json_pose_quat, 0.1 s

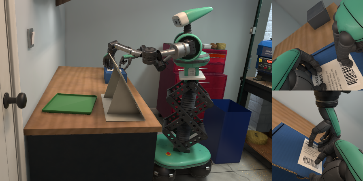R 524 74 942, 32 12 -94, 92 20 33, 11, tips 15 28 124, 15 66 126, 6 43 74, -10 41 66, -21 39 59. L 617 104 933, 0 0 -100, -48 87 -1, 26, tips 16 -27 124, 21 -67 125, 4 -68 125, -12 -70 122, -28 -72 109. Base. Camera 170 1885 1303, 12 -95 -28, -99 -15 8
{"right": {"position": [0.524, 0.074, 0.942], "rotation": [0.087, 0.616, 0.769, 0.147], "gripper": 0.011, "thumb": [0.015, 0.028, 0.124], "index": [0.015, 0.066, 0.126], "middle": [0.006, 0.043, 0.074], "ring": [-0.010, 0.041, 0.066], "little": [-0.021, 0.039, 0.059]}, "left": {"position": [0.617, 0.104, 0.933], "rotation": [0.001, -0.250, 0.968, -0.003], "gripper": 0.026, "thumb": [0.016, -0.027, 0.124], "index": [0.021, -0.067, 0.125], "middle": [0.004, -0.068, 0.125], "ring": [-0.012, -0.070, 0.122], "little": [-0.028, -0.072, 0.109]}, "base": [0.000, 0.000, 0.000]}

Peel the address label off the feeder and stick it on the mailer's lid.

{"right": {"position": [0.520, 0.072, 0.941], "rotation": [0.086, 0.617, 0.769, 0.145], "gripper": 0.012, "index": [0.015, 0.066, 0.125], "middle": [0.007, 0.044, 0.075], "little": [-0.021, 0.039, 0.060]}, "left": {"position": [0.617, 0.105, 0.925], "rotation": [-0.003, -0.250, 0.968, 0.003], "gripper": 0.035, "thumb": [0.015, -0.022, 0.125], "index": [0.021, -0.072, 0.126], "middle": [0.004, -0.071, 0.126]}}
